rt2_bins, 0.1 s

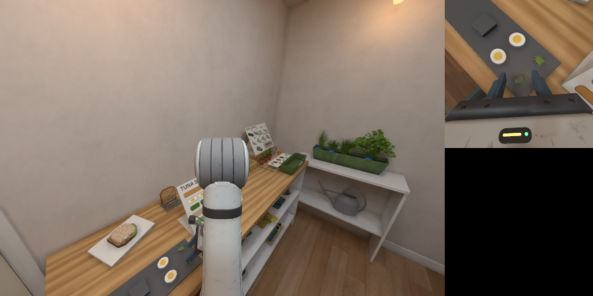R 379 -145 969, 41 45 -79, 74 -67 0, 50. Base. Camera -14 81 1597, 63 -69 -35, -74 -67 0

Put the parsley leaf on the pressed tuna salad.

0 129 130 122 128 128 128 139 128 128 128
